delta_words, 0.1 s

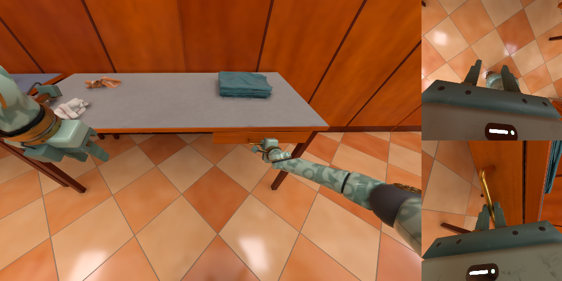R 277 544 518, 0 47 88, 0 -88 47, 12. L -294 276 219, 0 96 27, 100 0 1, 44. Base. Head 0 45. Camera 1218, 0 71 71, 100 0 0

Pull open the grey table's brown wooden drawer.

R near 4 tipaway 0 close 11 L right 0 B500500500
